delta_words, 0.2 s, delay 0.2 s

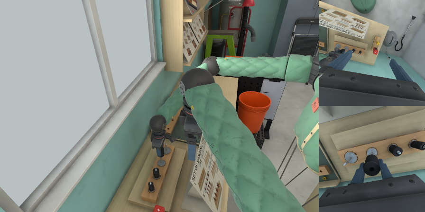R -51 879 768, 0 100 0, -31 0 -95, 39. L 80 475 446, 0 100 0, -26 0 -97, 110. Base. Camera 1058, -4 59 81, 100 6 0

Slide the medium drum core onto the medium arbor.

R right 1 down 10 near 1 close 6 L right 0 B500500500
